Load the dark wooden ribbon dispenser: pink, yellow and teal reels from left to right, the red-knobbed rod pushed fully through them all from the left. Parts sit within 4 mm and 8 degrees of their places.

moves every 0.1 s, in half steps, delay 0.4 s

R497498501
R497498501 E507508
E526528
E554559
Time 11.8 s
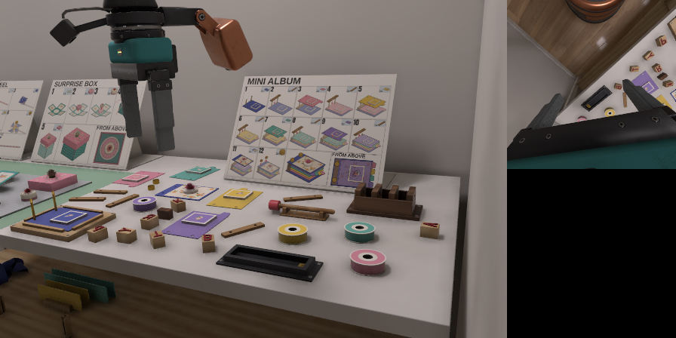C515 R462527393500600500447500585110

E584591
E610620
E630642
E641654
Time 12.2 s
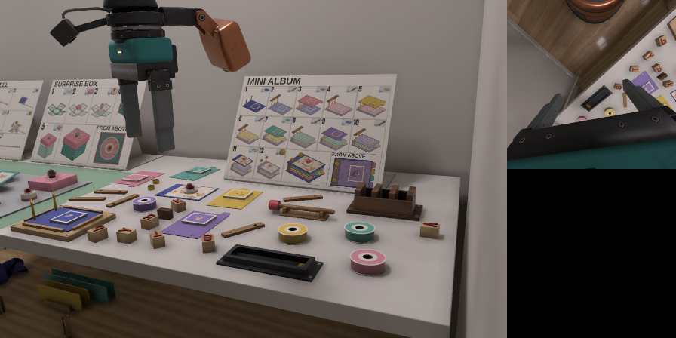C515 R462527393500600500447500585110

E643656
E635647
E619629
E594602
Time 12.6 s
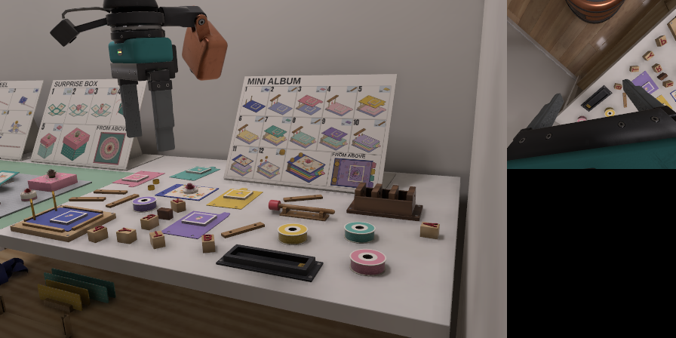C515 R462527393500600500447500584110

E563569
hold
hold
hold
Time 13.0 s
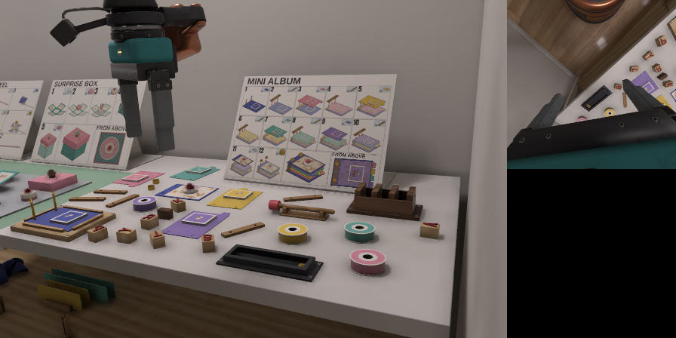C515 R462527393500600500447500584110

hold
hold
hold
hold
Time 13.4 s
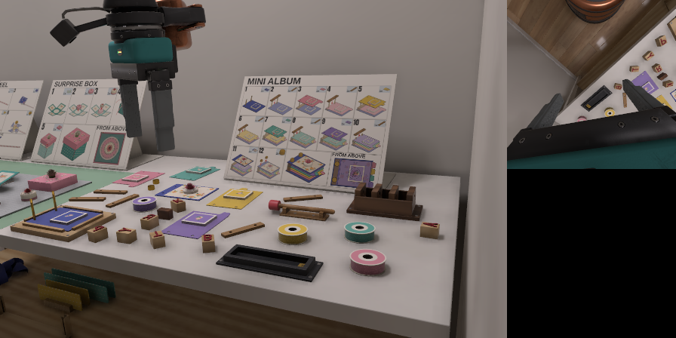C515 R462527393500600500447500585110

B504498500
B515494500
B530488500
B541483500
B546481500
B543482500
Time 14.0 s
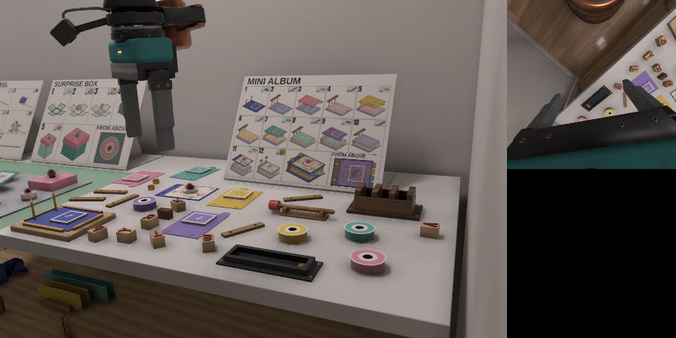C515 R462527393500600500447500585110

B533486499
B518492499
hold
hold
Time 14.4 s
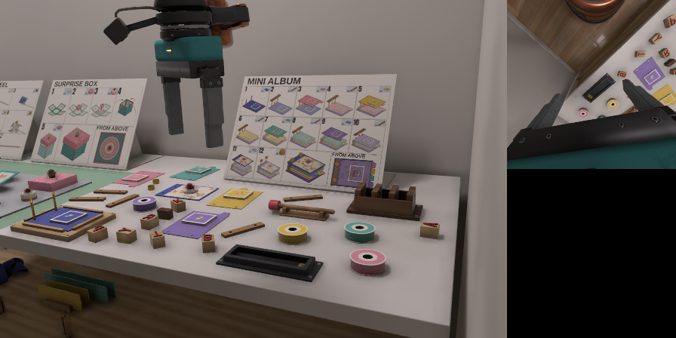C515 R477528396500600500447500585110

hold
hold
hold
hold
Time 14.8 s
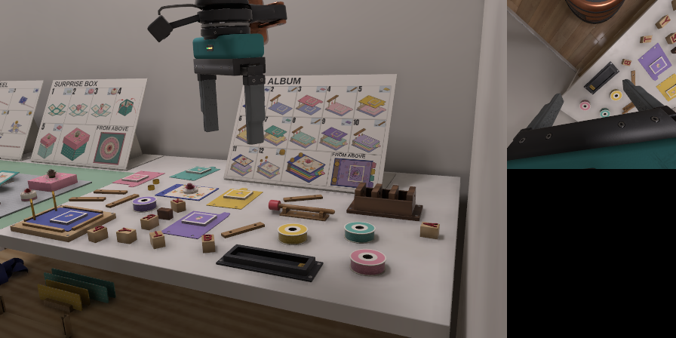C515 R489527398500600500447500585110

R500500500500500500497
R514510504495496504500
R532524508490490508493
R557542514483484513500
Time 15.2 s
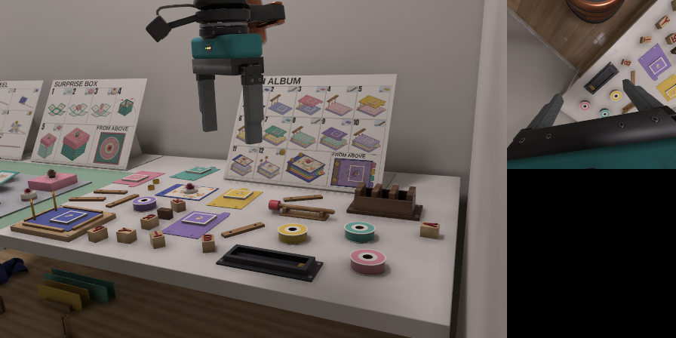C515 R489527398500600500447500585110

R573556517478478519494
R584564520476474522500
R590568522474472524494
R591570521473472524500
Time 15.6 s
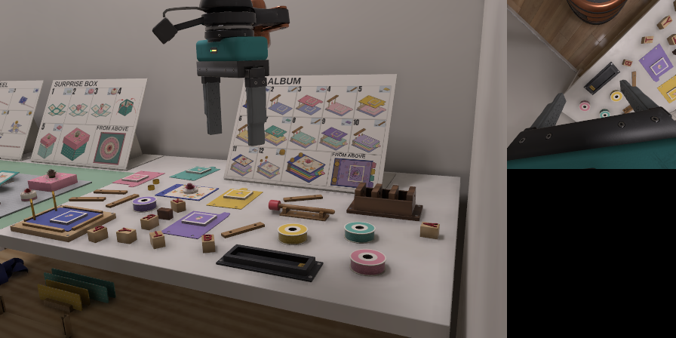C515 R491529398498600498445501583100

R593570522473472523494
R594570524472472523500
R594568522473472524494
R594570523473472524500
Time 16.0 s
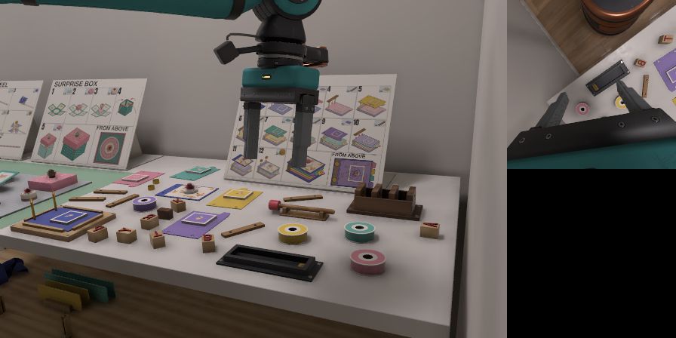C515 R505540402487598483433504574088

R593572521473474523495
R585576519473474521500
R572578513477476520500
R543574504482482515500
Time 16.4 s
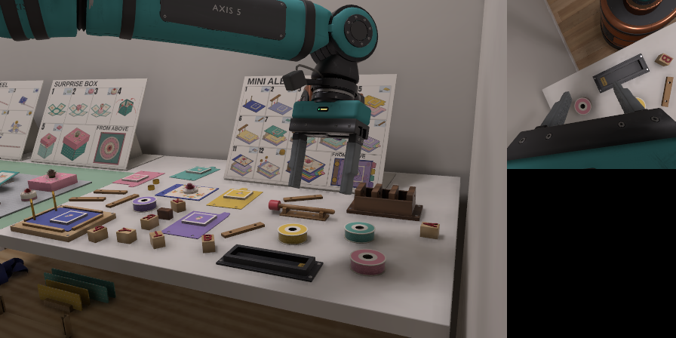C515 R522552405478591464421505561077

R518562497489490508500
R501538494
hold
hold
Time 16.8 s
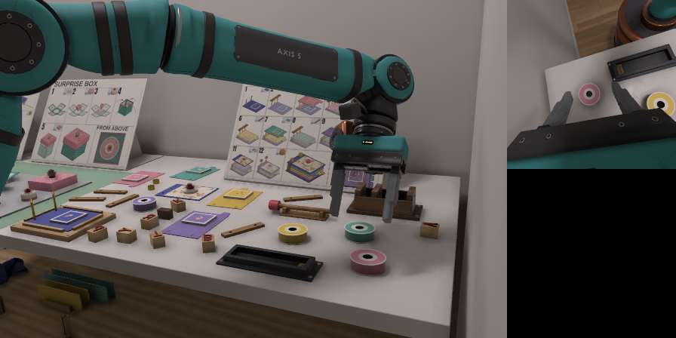C515 R538566409473580447412501547072

hold
hold
hold
hold
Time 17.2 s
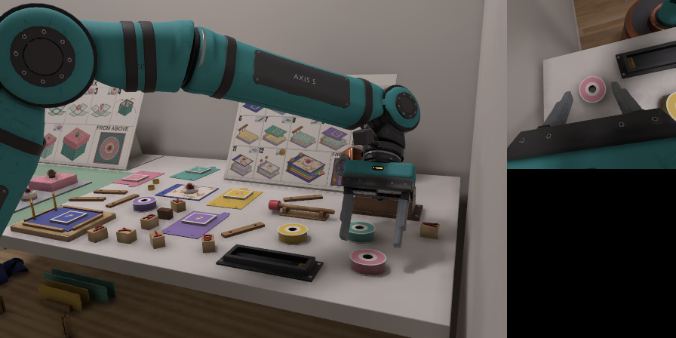C515 R540575408472576442410500543072

hold
hold
R496496501
R496494501
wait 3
R493512493500500500497
R489528486500500500494
R486538480
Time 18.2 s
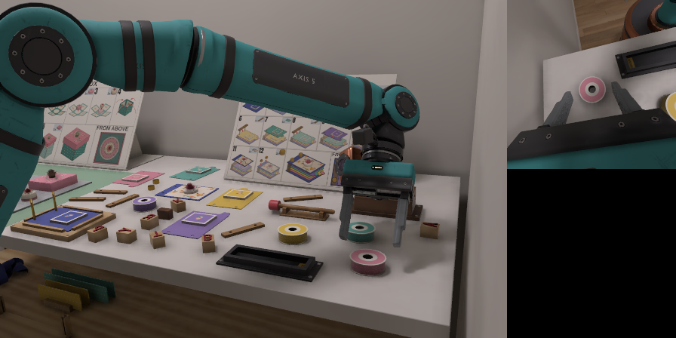C515 R540574408472577442410500543072

R488536480
R492524487
hold
hold
R496498501500500500486
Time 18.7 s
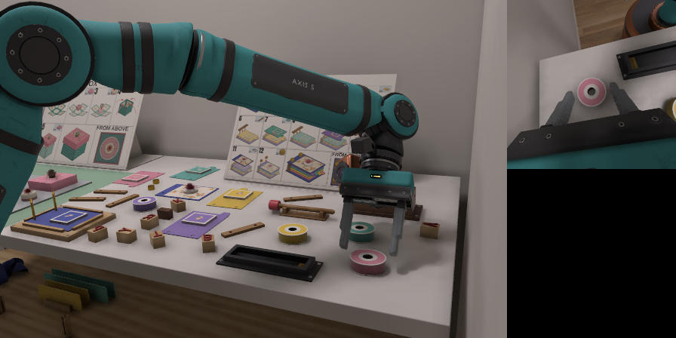C515 R539578406472577442410500543066

hold
hold
hold
hold
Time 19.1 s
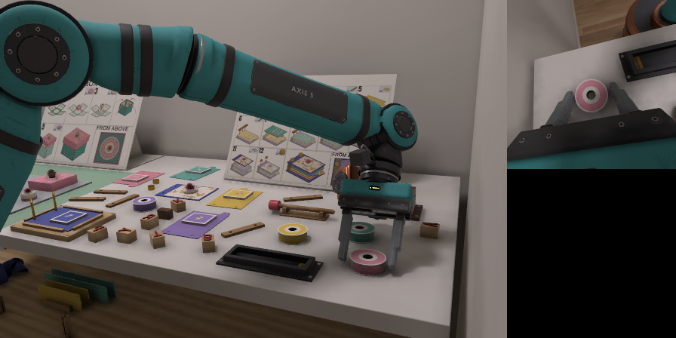C515 R538582405472577442410500543066

R498498498500500500496
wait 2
R498498500
R498494500502500500500
R498482500513498496500
R498468500531496489500
R498460500548494484500
R498460500560492479500
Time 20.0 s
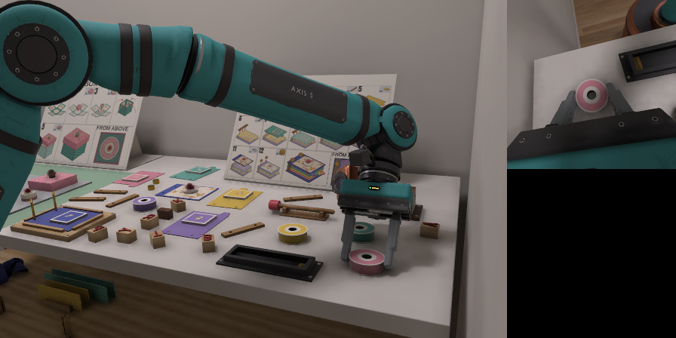C515 R538582405472576442410500543055

R500474502568490478500
R500486502571490477500
R500496504570490477500
R501500504571492477500
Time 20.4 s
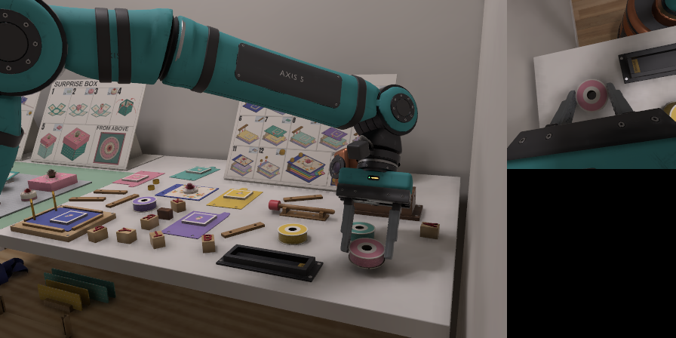C515 R538578405477585453409498541055

R500500504571492476500
R502500504571492476500
R501498503571490475500
R500498503570490475500
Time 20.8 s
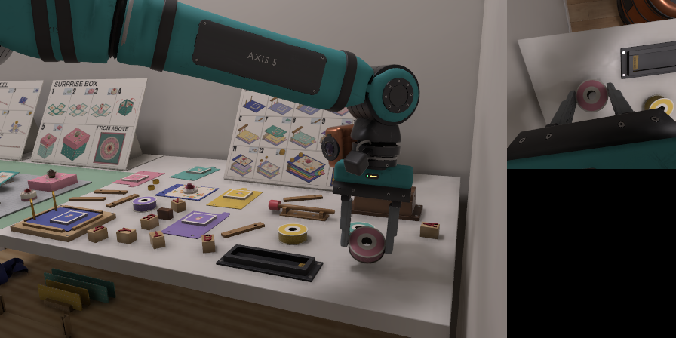C515 R538575405492600495406494533055

R500498503570492476500
R500500504569492477500
R500502504558492481500
R499504503546494485500
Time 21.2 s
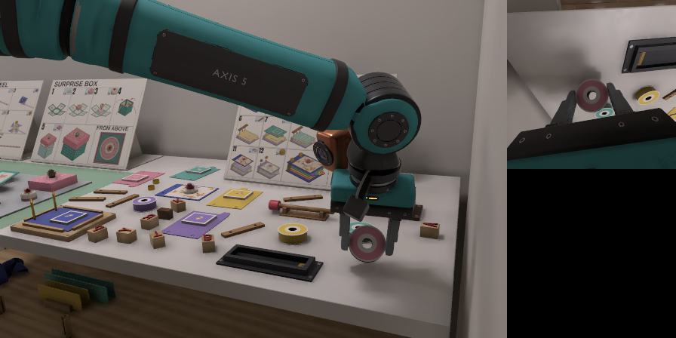C515 R539576406505593537403495525055

R499504503527496492500
R498500501
R498498501504500498500
hold
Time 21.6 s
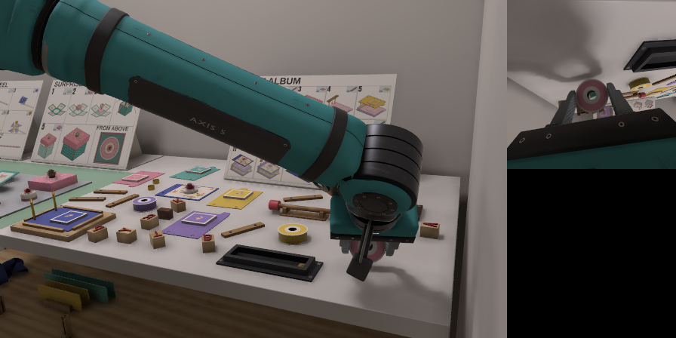C515 R539576406512571569402499519055

hold
R498504501
R498508501
R498512501
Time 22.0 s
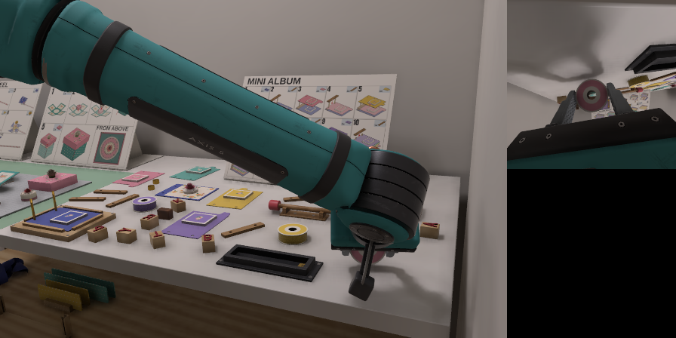C515 R539577407514564575402500518055

R497510499
hold
R496500502500500500510
R496500502498500501509
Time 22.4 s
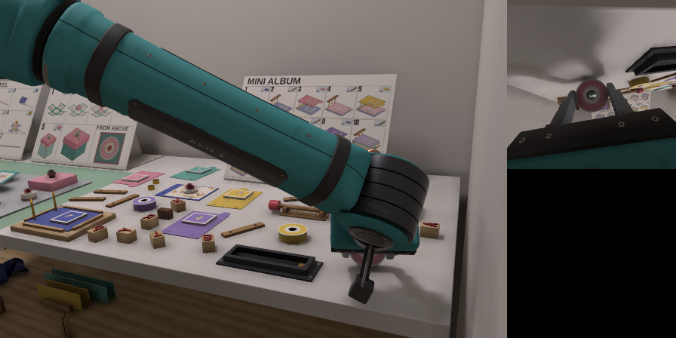C515 R539578406514564575402500518055

R498498501498502501504
R497492499492514501500
R499488498485530505504
R497484499476546509500
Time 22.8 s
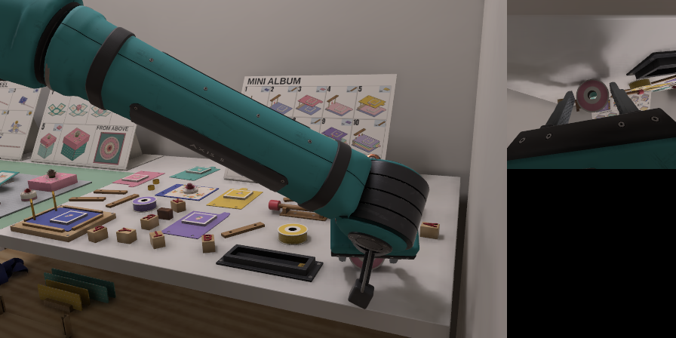C515 R539579406514564575402500518065

R499484498471556513500
R499484498469562515500
R502482499469564516500
R499482499471564519500
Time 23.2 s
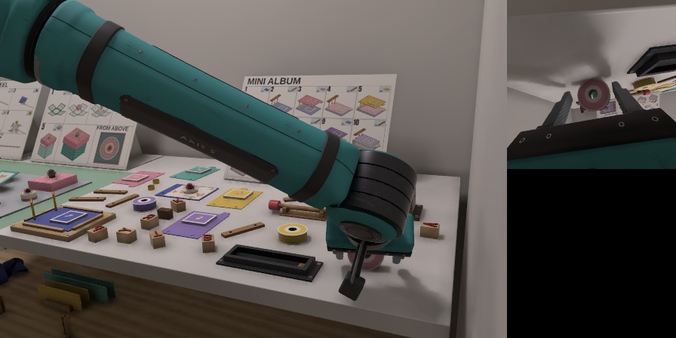C515 R539579406520569570404499528073

R498482499474564522497
R498484499477564525500
R500486500478564527500
R500486500482564530490
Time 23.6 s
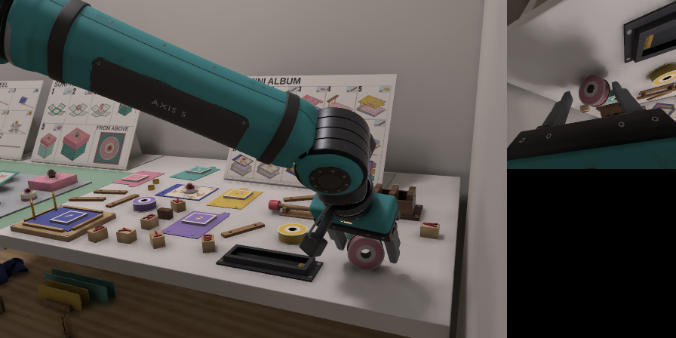C515 R539577406532581549418498557073

R498488502484564532481
R496490502489564534500
R496492500492564535476
R496494501494562535500
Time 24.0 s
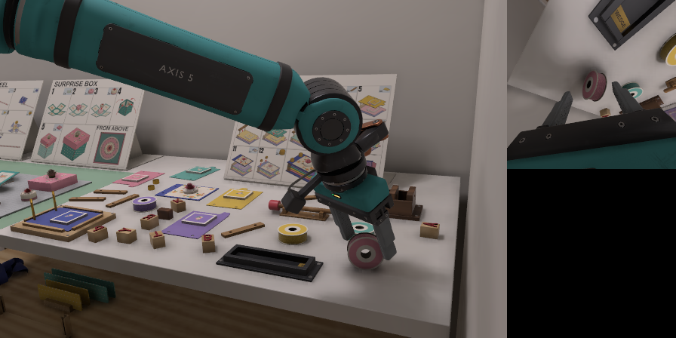C515 R540575406533591524446498584073

R496496502496560534496
R496496504496550528500
R496496503497538521500
hold
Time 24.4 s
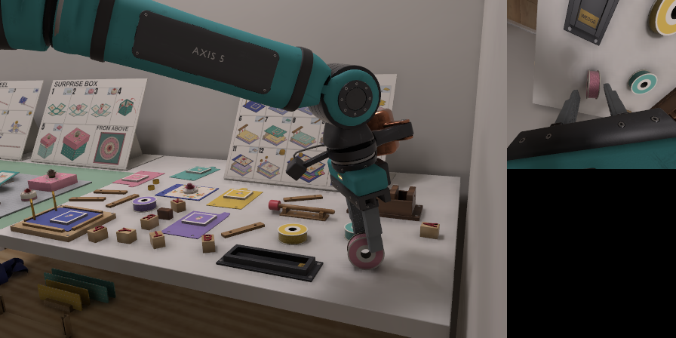C515 R539573406517598505487497599044

hold
hold
hold
R498498500500500500474
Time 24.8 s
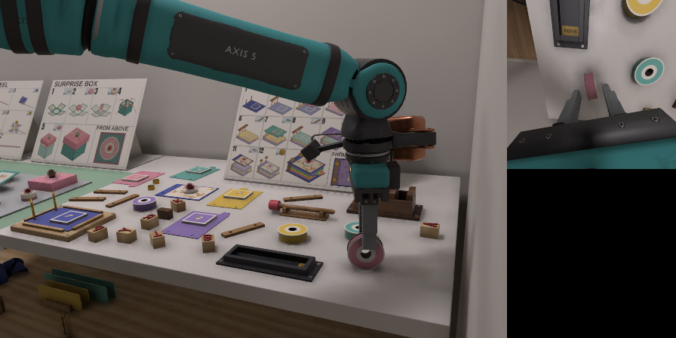C515 R539573406501600500516500599040

hold
hold
hold
R498480502
R499452506500496500495
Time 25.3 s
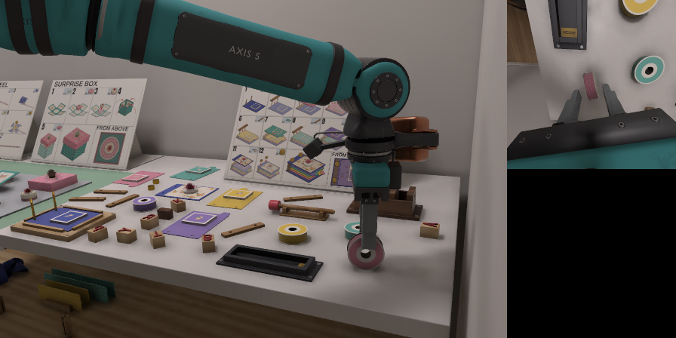C515 R539573406500600500517500598035

R502426524500486500500
R511414551500470500500
R519428582500454500500
R526454606500440500500
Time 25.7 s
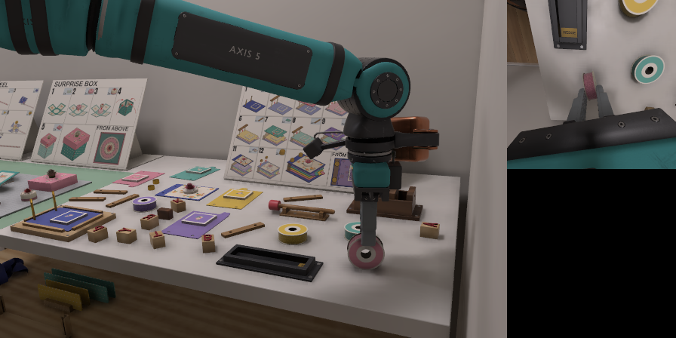C515 R539572406500600500518500598018

R531476621500432500500
R532486626502426500500
R530490627502426500500
R529490625502426501500
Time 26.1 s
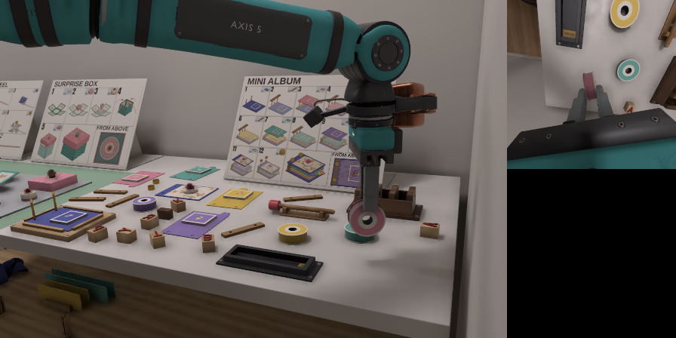C515 R541560414500600500503500600018

R531490625500426500500
R531490627500426500500
R529492623502428501500
R528492614503434500500
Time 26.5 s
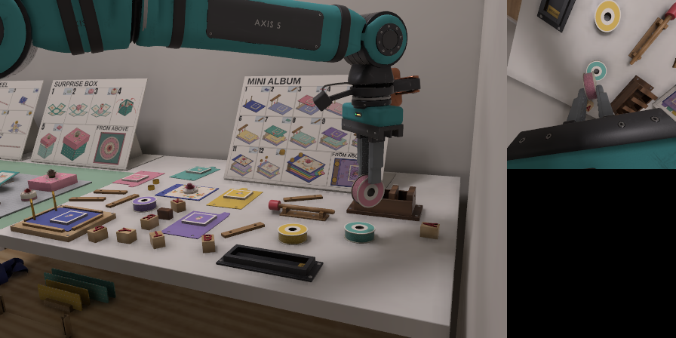C515 R547557435500600499461500592018

R522502594503446500500
R515516566502464499500
R508522537500480500500
hold
